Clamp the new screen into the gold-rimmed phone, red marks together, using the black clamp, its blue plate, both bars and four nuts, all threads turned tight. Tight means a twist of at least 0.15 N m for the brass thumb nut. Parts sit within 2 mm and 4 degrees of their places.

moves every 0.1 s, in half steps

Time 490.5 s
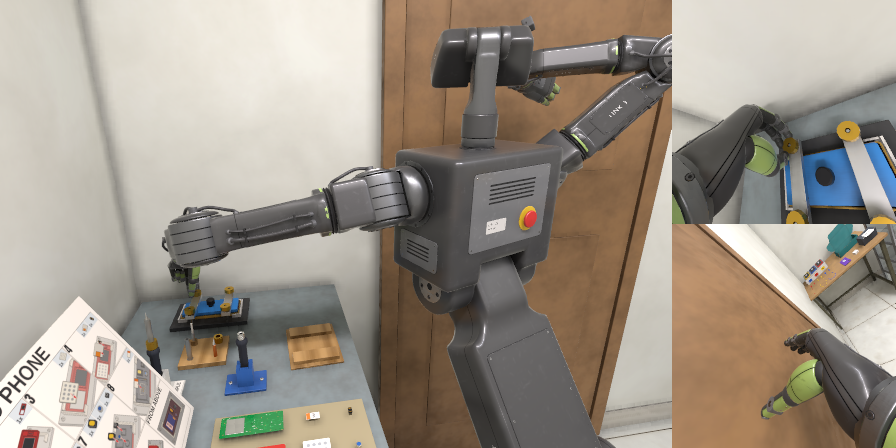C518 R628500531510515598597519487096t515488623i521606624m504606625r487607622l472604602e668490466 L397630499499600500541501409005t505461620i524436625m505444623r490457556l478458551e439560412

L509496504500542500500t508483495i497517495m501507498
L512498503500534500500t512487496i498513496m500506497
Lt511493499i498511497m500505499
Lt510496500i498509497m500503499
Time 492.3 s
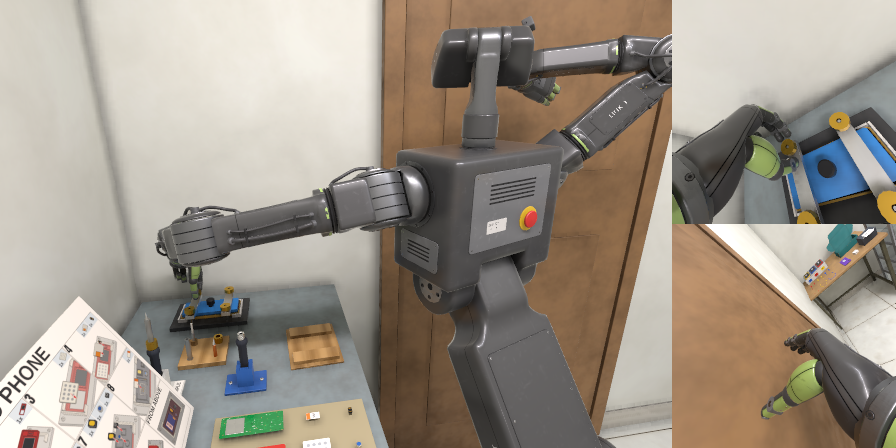C518 R628500531510515598597519487096t515488623i521606624m504606625r487607622l472604602e668490466 L398630499499600500523501403032t516478625i524431625m506430625r490460566l479461560e439560413

hold
hold
L502498501500486500500t500499500
L503498499500472500500t500494499i500502500m500502500r500500499
L503498499500458500500t500499500i500499500m501500500r500499500
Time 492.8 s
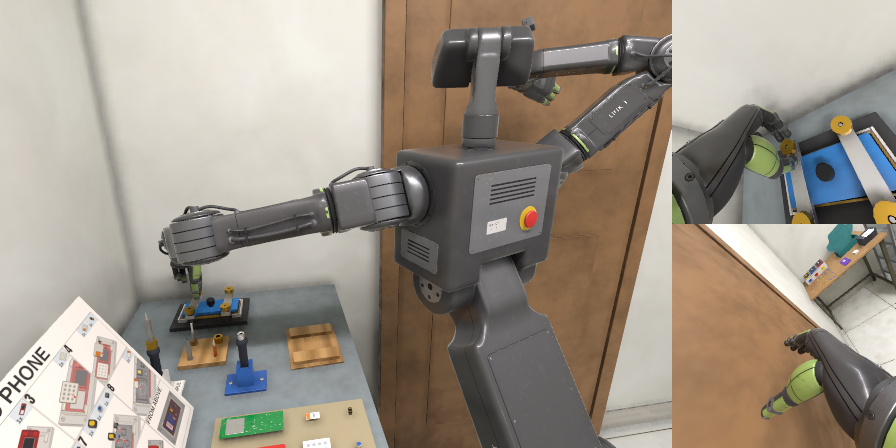C518 R628500531510515598597519487096t515488623i521606624m504606625r487607622l472604602e668490466 L398631499499600500533500406028t515475624i524431625m506431625r490460566l479461560e439560412

L502498501500448500500i500501500m500501500r500499500
L502498501500450500500r500500501
L502496501500458500500t500498500m500502500r500501500
L502496501500472500500t500494500i500504500m500505500
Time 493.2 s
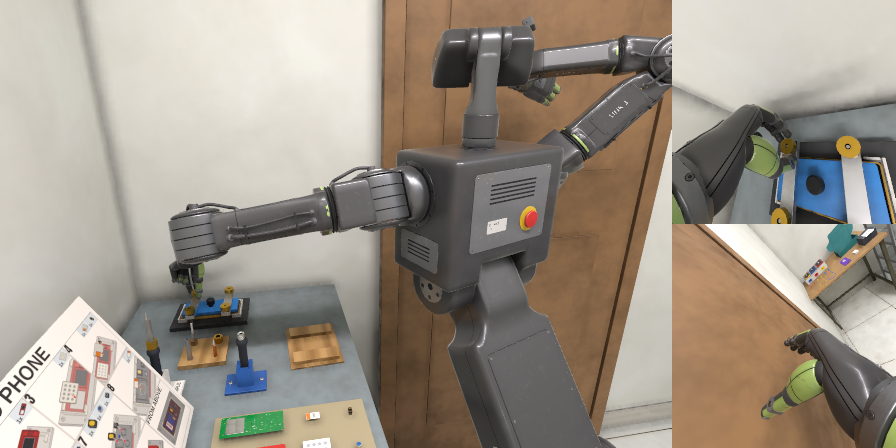C518 R628500531510515598597519487096t515488623i521606624m504606625r487607622l472604602e668490466 L398630499499600500563500422027t515474625i524432625m506432625r490460566l479461560e439559412

L501498503500484500500i500504500
Lt500495500i500504500m500505500
Lt500500499i500505500m500501500
L500498500500510500500t501492498i500502499m500503499
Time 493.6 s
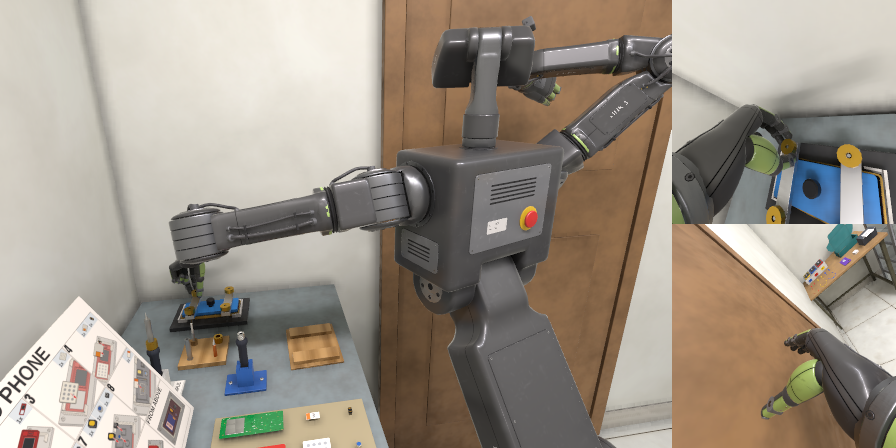C518 R628500531510515598597519487096t515488623i521606624m504606625r487607622l472604602e668490466 L398630499499600500568500427021t515472625i524436626m506436626r490460566l479461559e439559412

L502498501500524500500t501482495i499506498m500507497r500500498l500500498
L503498499500540500500t502473490i498510496m499511495r500500497l501500497
L502498501500552500500i498511496r500500497
L502498501500554500500t501483494i499509497m500507497r500500497l501499497
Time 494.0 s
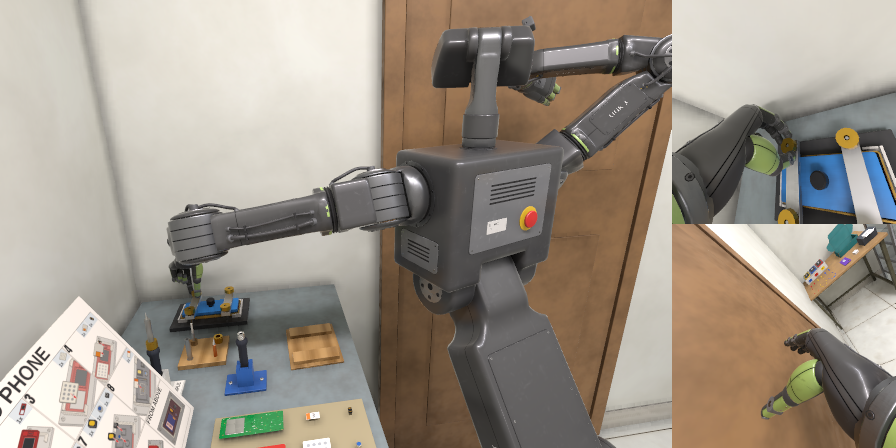C518 R628500530510515598597519487096t515488623i521606624m504606625r487607622l472604602e668490466 L398631499500600500547500412017t516468624i524435625m505437625r490460563l479461557e439559412

L503496504502546501500t500484495i499510497r500500497
L503496504502534501500t498484495r500500497l500500498
L503496504500518500500t497481494i498511497m500508497r500500497l500500498
Lt497478492i498512496l500500498
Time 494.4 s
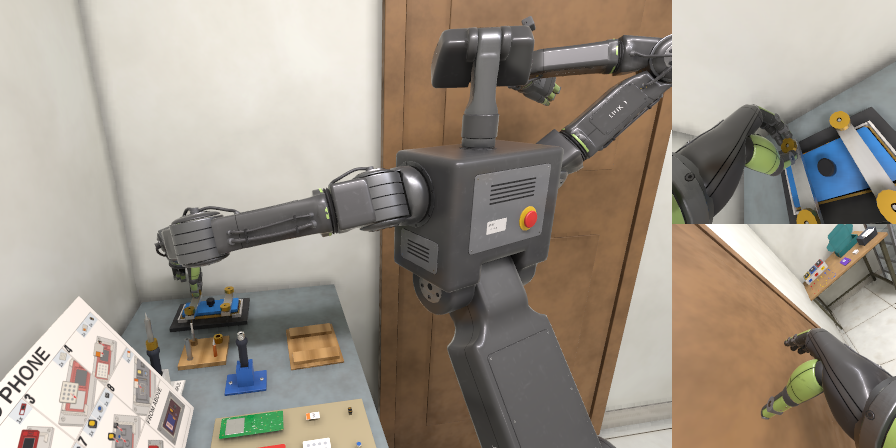C518 R628500531510515598597519487096t515488623i521606624m504606625r487607622l472604602e668490466 L398631499499600500524500403017t519469624i524435625m506438624r490460560l479460554e439560413

Lt497476491i498513496m500509496r500499498l500499498
Lt496476491r500499498l500499498
hold
Lr499499499l500499499
L504498502500510500500
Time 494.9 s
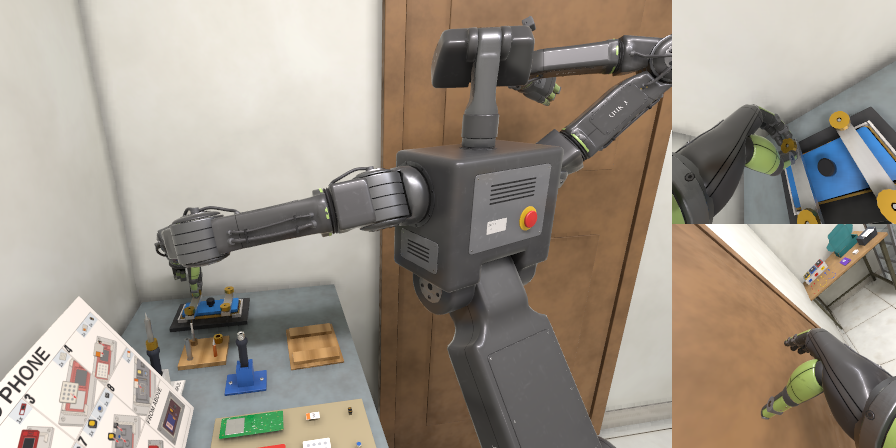C518 R628500531510515598597519487096t515488623i521606624m504606625r487607622l472604602e668490466 L398631499499600500523500403016t518469624i524436625m505438624r490459557l478459551e439561413

L504498502499532502500
L504496502500540500500t495476491r500498499
L504496502500526500500
L505496503t492476491
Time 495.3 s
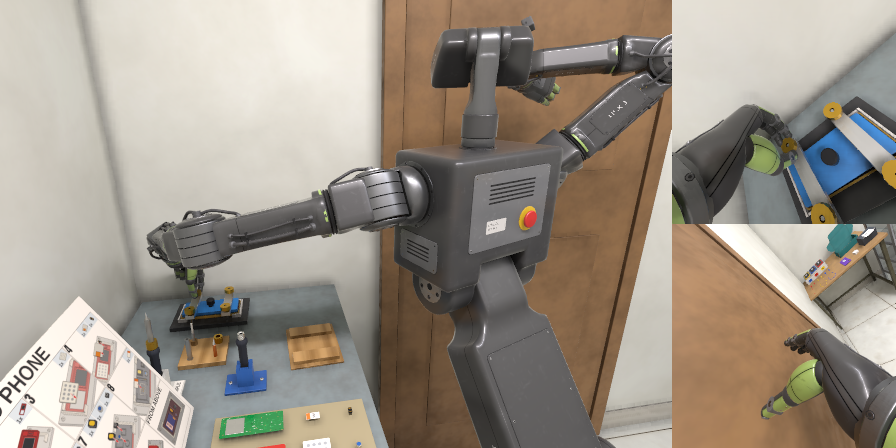C518 R628500531510515598597519487096t515488623i521606624m504606625r487607622l472604602e668490466 L397631499499600500503500400016t516468624i524435625m505440624r490457556l478458551e439563416

hold
L507496503500502500500t500477491i498514495m501507497
Lt505479492i498515495
Lt510483494
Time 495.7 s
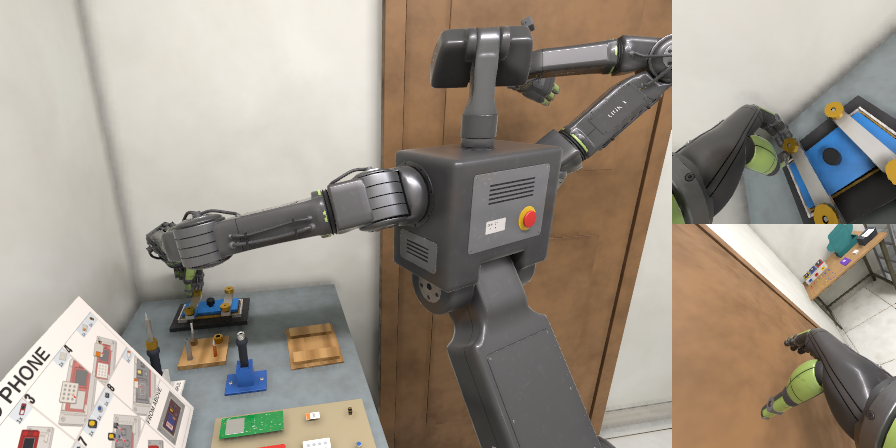C518 R628500531510515598597519487096t515488623i521606624m504606625r487607622l472604602e668490466 L397631499499600501503501400011t507464622i524436625m506441624r490457556l478458551e439563417

L511496501500496500500t506489497i498508498m500503499
L511496501500484500500t500498500i499501500m499500500
L509496500498468499500t499501500i500498500m500498500
L507496499498452499500t500503500i500496500m500496500
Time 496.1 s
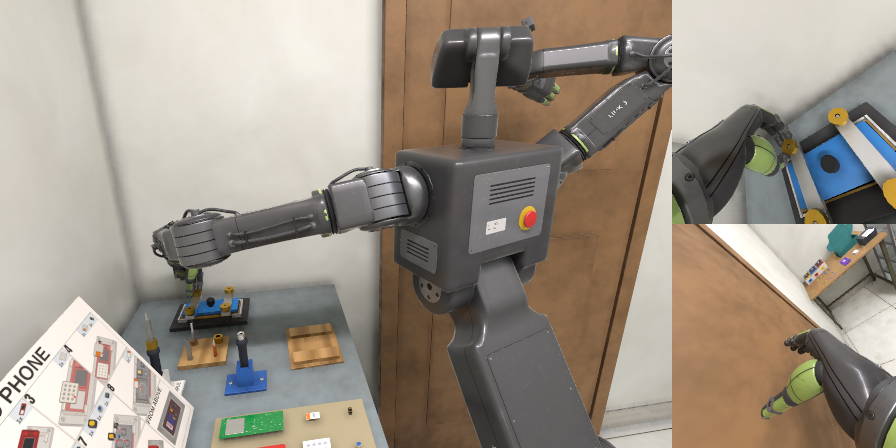C518 R628500531510515598597519487096t515488623i521606624m504606625r487607622l472604602e668491466 L398630499499600500519500402015t504467623i524435625m506439624r490457556l478458551e439562415

L507498499500446500500t501504500i500495500m500496500
L504498500500452500500i500498500
L503498499500462500500t511501502i500504500m500498501r500503510l501503509
L500498500502476501500i500504500m500498501
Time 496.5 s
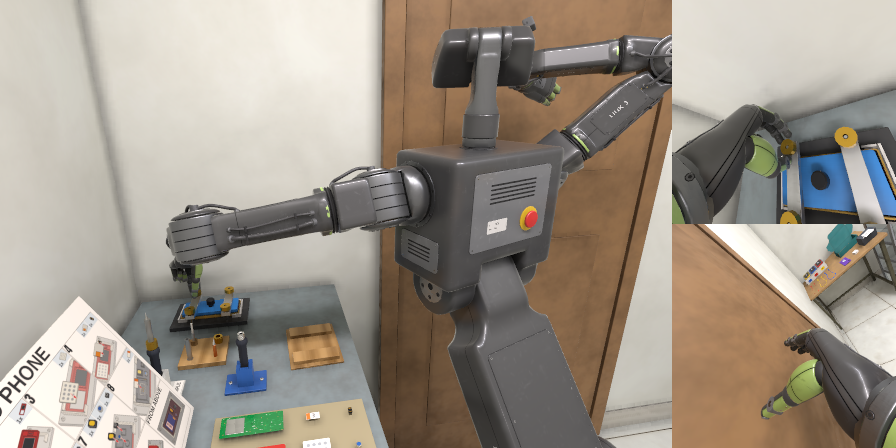C518 R628500531510515598597519487096t515488623i521606624m504606625r487607622l472604602e668490466 L398630499499600500549500413022t510471624i524434625m506435625r490460562l479461556e439559412

L500498500501488503500t507500501i500504500
Li500504500
L502498501498504499500t501497499i499500500
L503498499498522499500t502486496i499504498m500506498r500499499l500499498
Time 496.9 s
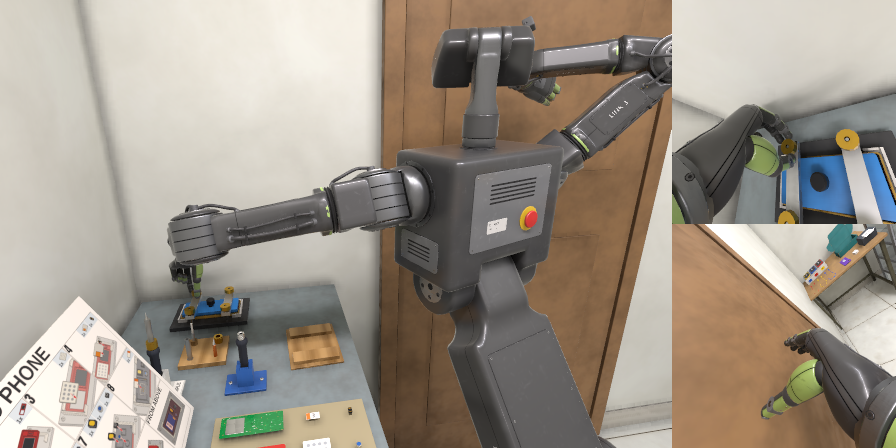C518 R628500531510515598597519487096t515488623i521606624m504606625r487607622l472604602e668490466 L398630499499600500549500413021t514471624i524435625m506434625r490460566l479461560e439559412

L503498499500540500500t503477493i498509497m500510496r500500497l500500497
L502498501500552500500t503474490i498513496m500511495r500500497l501500497
L501496503500558500500t501481494i498511497m500508497r500500497l501500497
L503496504500560500500r500500497
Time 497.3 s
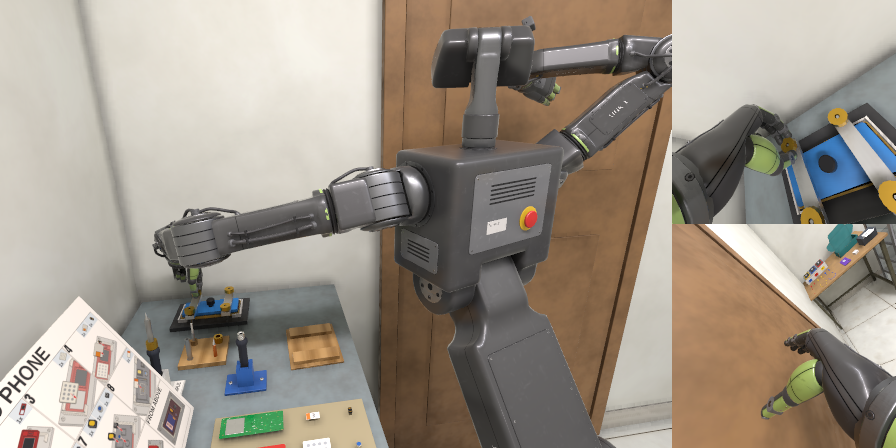C518 R628499530510515598597519487096t515488623i521606624m504606625r487607622l472604602e668490466 L398631499499600500513500401017t519468624i523434625m506438624r490460562l479461556e439561414

L505496504502556501500t497479492i498514496m500508497r500500497l500500498
L507496503502548501500t495475490i499515495r500500497l500500498
L509496504500530500500t497473488i499517494m500508496r500499497l500499498
Lt499473489m500507497l500499498
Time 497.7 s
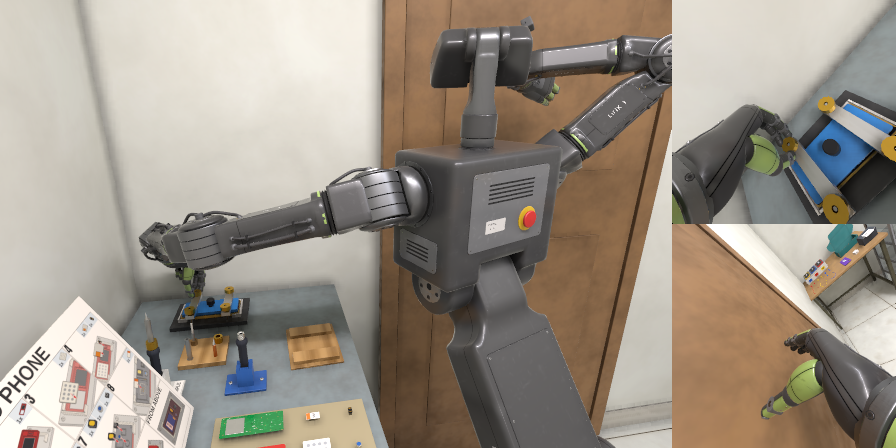C518 R628500531510515598597519487096t515488623i521606624m504606625r487607622l472604602e668490466 L397631499499600501486501401016t516468624i525434625m505440623r490460558l479460553e439565420

L510496502500504500500m500506497r500499498l500499498
Lt498473489
hold
Lr499499499l500499499
Lt498479493i497512496m501505498r500499499
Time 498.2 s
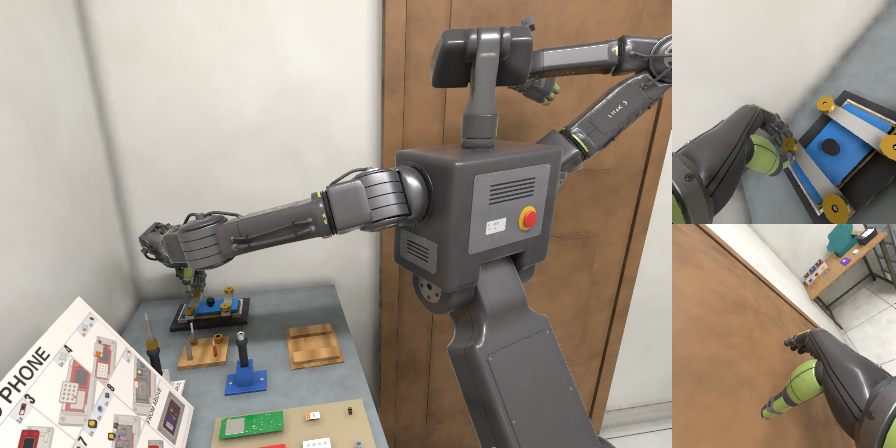C518 R628500531510515598597519487096t515488623i521606624m504606625r487607622l472604602e668491466 L397631499499600501486501401015t515468624i525435625m505440624r490459557l478459551e439565421

Lt500493498i499504499m500502499r500499500
L510492502t505503501i500499500m500498500r500501501l500501501
L510478502t506505500i501497500m500496500
L513464501t505505500i501494500m500494500
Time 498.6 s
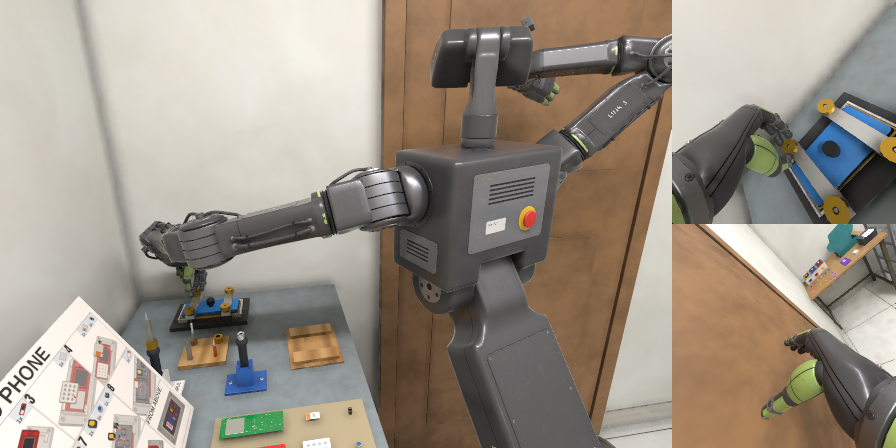C518 R628500531510515598597519487096t515488623i521606624m504606625r487607622l472604602e668491466 L398629499499600501485501401021t513472624i525434625m505438624r490459557l478459552e439564420

L531458504499492502500i500497500m500496500
L553464505497482501500t500504500i499498500m500496501r500500502l501501502
L574476508498474499500m501496501r500500506l501501504
L585486511500470500500t500503500i499500500l500501503
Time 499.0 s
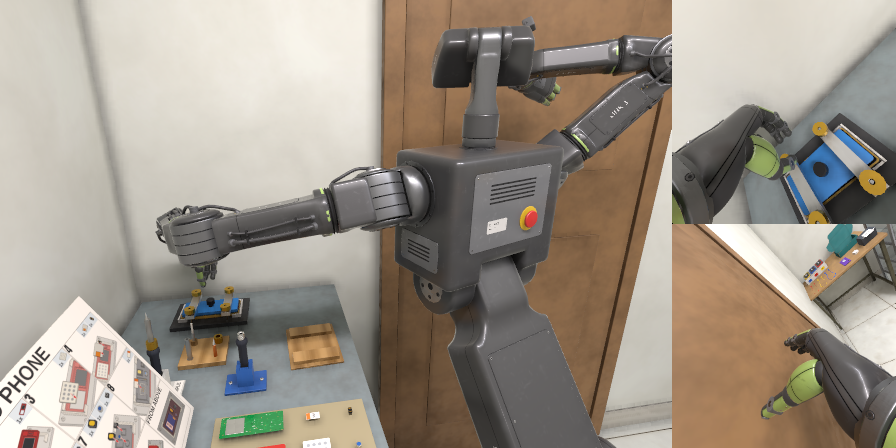C518 R628500531510515598597519487096t515488623i521606624m504606625r487607622l472604602e668490466 L408622501499600500496500400029t515475624i525430625m505432624r490460560l479461554e439559411

L576502511502476501500t500502501m501498501r500500502l500500502
L556512508503486499500m500499501r500500502l500500502
L531518505499492497500r500500502
L510516502
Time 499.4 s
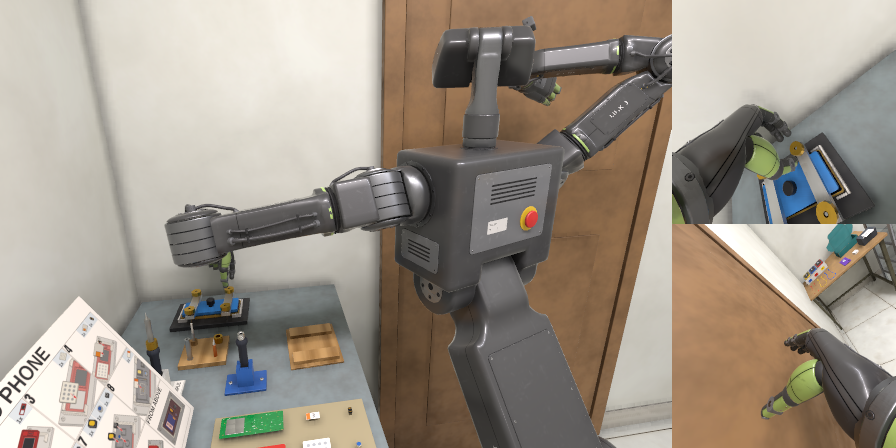C518 R629500531510515598597519487096t515488623i521606624m504606625r487607622l472604602e668490466 L420624502499600500509501400032t515477625i524430625m506430625r490460564l478461557e439558407

L502508501r500500502l501500502
L500502500
L502498501
Ll500500501
hold
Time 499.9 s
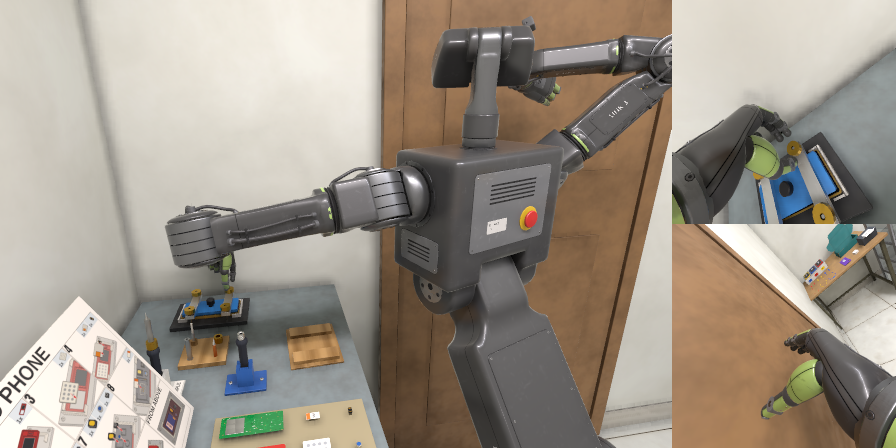C518 R628500531510515598597519487096t515488623i521606624m504606625r487607622l472604602e668490466 L421625502499600500509500400032t515477625i524430625m506430625r490460566l479461559e439558407

hold
L502510501502500501500t500499500i500501500
L502522501
L502524501
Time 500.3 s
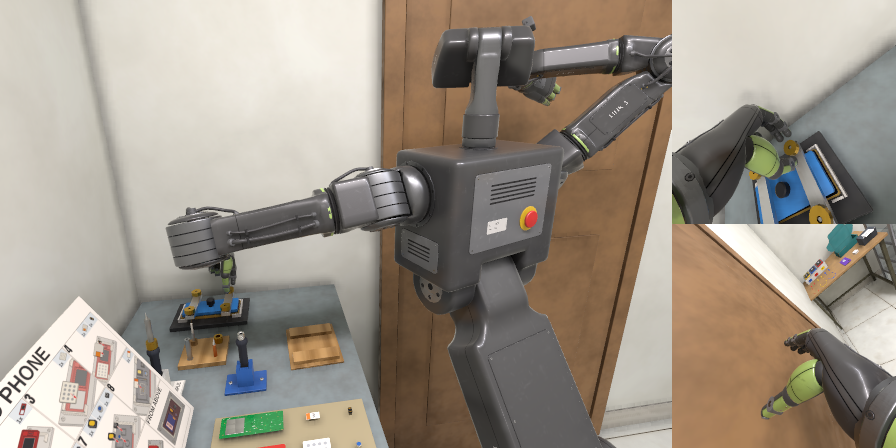C518 R628500531510515598597519487096t515488623i521606624m504606625r487607622l472604602e668490466 L421628502499600501509501400031t515476625i524431625m506430625r490460566l479461559e439559408

L501516503
L502508501
hold
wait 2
Lt500494500i500504500m500505500
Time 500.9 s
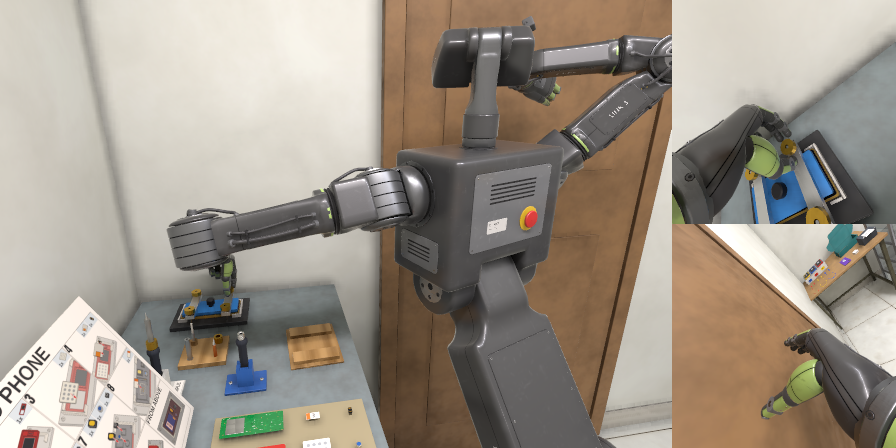C518 R628500531510515598597519487096t515488623i521606624m504606625r487607622l472604602e668490466 L421630502499600501509501400031t515476625i524431625m506430625r490460566l479461559e439560408

hold
Lt500494500i500505500m500505500
L502498501t500499500i500505500m500505500
Li499505500m500505500
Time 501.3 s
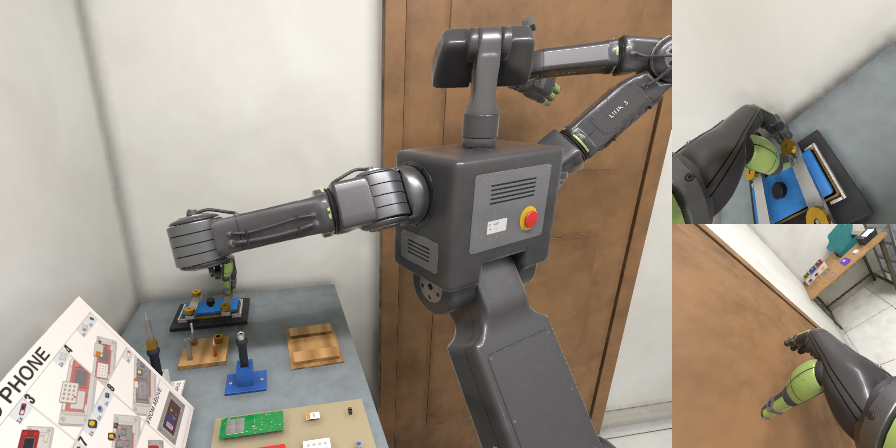C518 R628500531510515598597519487096t515488623i521606624m504606625r487607622l472604602e668490466 L421630502499600501509501400021t515472625i524436625m506436626r490460566l479461559e439560408

Lt500492498i499502499m500502499
Lt501482495i499505498m500505497r500500498l500500498
Lt502473490i498509496m500509495r500500497l501500497
Lt502473490i498511496m500511495r500500497
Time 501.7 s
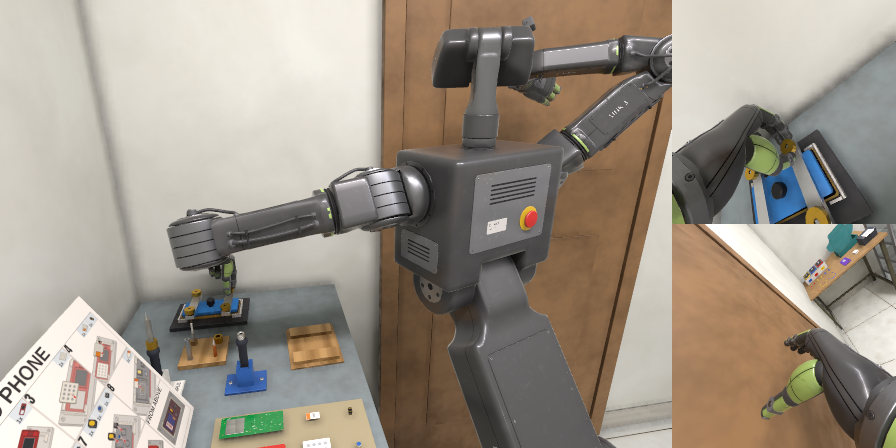C518 R628500531510515598597519487096t515488623i521606624m504606625r487607622l472604602e668490466 L421630502499600501509501400018t515470625i524436625m506437625r490460565l479461558e439560408

Li498512496m500512495r500500497l501499497
L501498503500508500500r500500497
L501498503500522500500r500500497l500500498
L502498501500540500500r500500497l500500498
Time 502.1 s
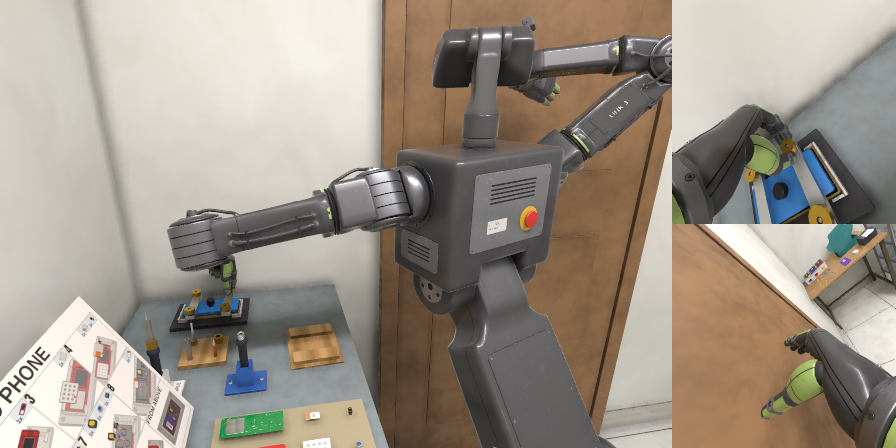C518 R628500530510515598597519487096t515488623i521606624m504606625r487607622l472604602e668490466 L420630502499600501502501400017t517469624i524436625m506437625r490460560l479460555e439561409

L502498501500558500500
L504498502500560500500t499475490r500499497l500499498
L505496503500550500500t496475491i498514496m500510496
L508496502500532500500
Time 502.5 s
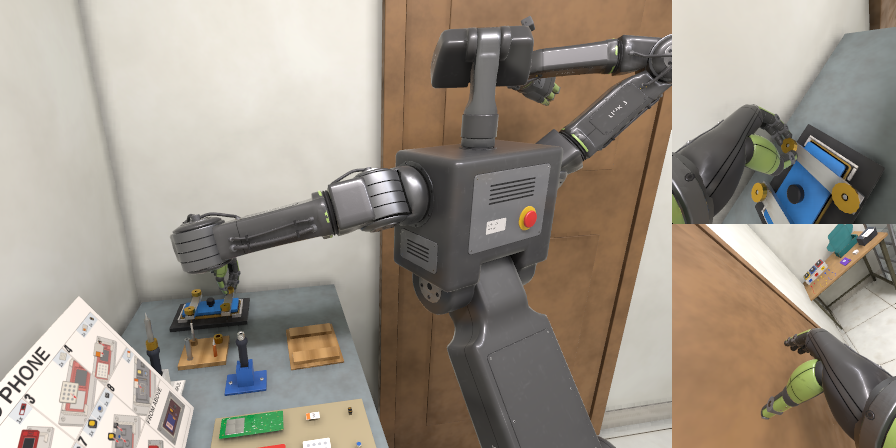C518 R628500531510515598597519487096t515488623i521606624m504606625r487607622l472604602e668490466 L420631502499600501464501407017t519469624i524436625m506439625r490459557l479459552e439564415

L508496502500516500500t496475490m500509496r499499499l500499499
hold
hold
L504496502500524500500t495476491i499511496m500508496r500498499
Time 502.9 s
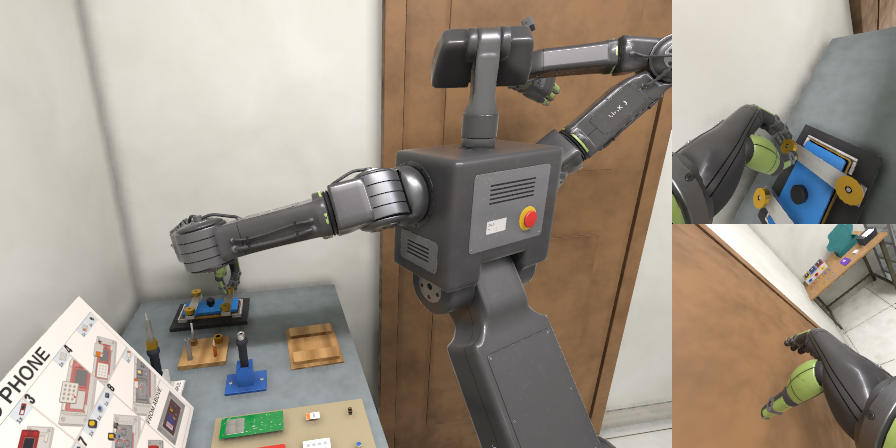C518 R628500531510515598597519487096t515488623i521606624m504606625r487607622l472604602e668490466 L420631502500600502458501409017t519469624i523437625m506439625r490458556l478458551e439565416

L504496502500542500500
L505496503500532500500e501504531
L506496501
Lt493475490i498513496
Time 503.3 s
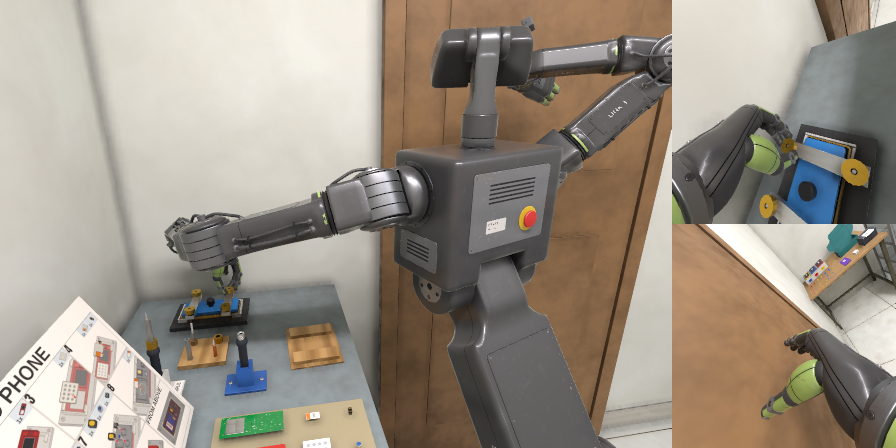C518 R628500531510515598597519487096t515488623i521606624m504606625r487607622l472604602e668490466 L420631502500600502441501419017t519469624i524436625m506439624r490457556l478458551e440566422

hold
hold
L506496501499490502500t496487496i499507498m500504498
L506496501499474502500t500501500i500501500m500501500
L504496500500454500500t500502500i500498500m500498500
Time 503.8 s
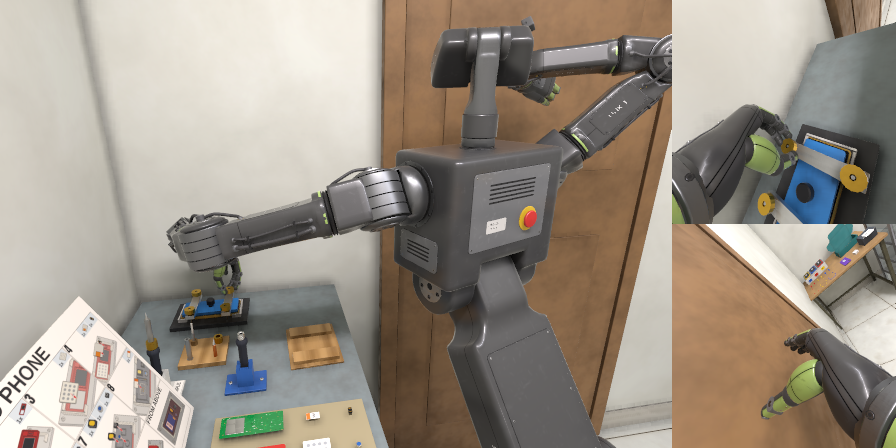C518 R628500531510515598597519487096t515488623i521606624m504606625r487607622l472604602e668490466 L420630503499600501449501414018t519471625i524436625m505439625r490457556l478458551e439565419

L504498500500442500500t500503500i500495500m500495500
L504498497500448500500t501502500i500495500
L503498499500462500500t496498500i500504500m501503501r500503510l501503509
L500498500500476500500t496498500i500505500m501503501
